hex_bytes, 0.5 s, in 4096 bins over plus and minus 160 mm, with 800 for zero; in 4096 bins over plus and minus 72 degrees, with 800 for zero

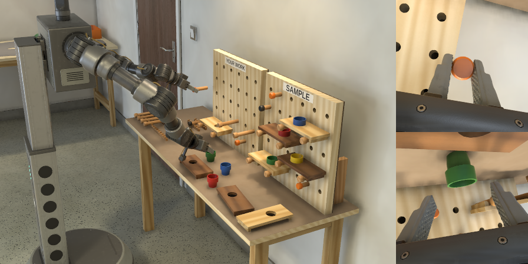R 26 996 2219, 45 59 67, -83 0 56, 72. L -23 810 2574, 75 55 37, -44 0 90, 25. Base. Camera 1076, 0 38 93, 100 1 0

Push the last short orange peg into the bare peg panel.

7FE7FC80180080080058C4573BC4C5800800800FDB800800800
